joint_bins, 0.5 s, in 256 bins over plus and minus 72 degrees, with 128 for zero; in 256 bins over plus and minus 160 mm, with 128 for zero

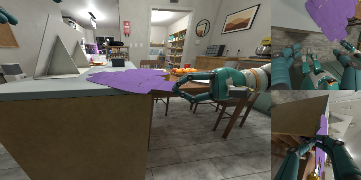R joints 20 87 -30 124 7 11 58, 443 -203 138, 54 78 -30, 17 25 95, 0, tips 0 -8 145, 12 7 146, -12 6 146. L joints 96 76 -42 113 -71 89 -23, 455 155 340, 14 -37 -92, 0 -93 38, 90, tips 0 57 146, 12 -50 147, -12 -50 147. Torso joints 430. Base. Camera 194 -16 252, 91 -16 -38, -17 -98 0

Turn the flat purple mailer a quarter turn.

141 135 115 105 117 169 137 0 128 128 128 128 128 128 128 128 128 101 137 139 129 130 93 112 128 128 118 128 128 134 128 128 134 128 128 128 128 128
